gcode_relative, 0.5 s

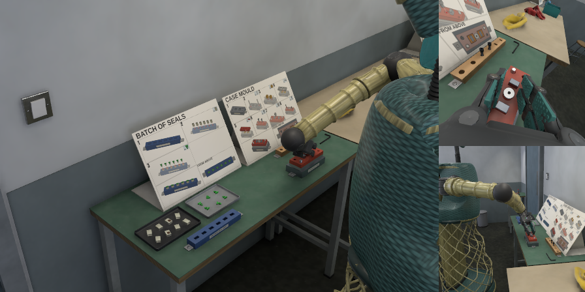R 682 -126 89, 47 -67 -57, -82 -57 0, 33. Base. Camera -655 904 1058, 78 -37 -50, -43 -90 0

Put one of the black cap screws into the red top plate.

G91 G1 X-0.4 Y0.5 Z1.2 A0.0 B0.0 C0.0 S33.8
